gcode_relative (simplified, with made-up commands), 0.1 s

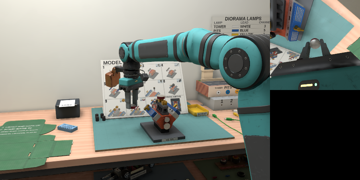R 614 468 139, 0 0 -100, -88 48 1, 34. Camera -433 289 473, 96 15 -24, 15 -99 -1

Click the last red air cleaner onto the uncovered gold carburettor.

G91 G1 X0.7 Y-22.3 Z13.7 A0.1 B0.0 C0.5 S25.6
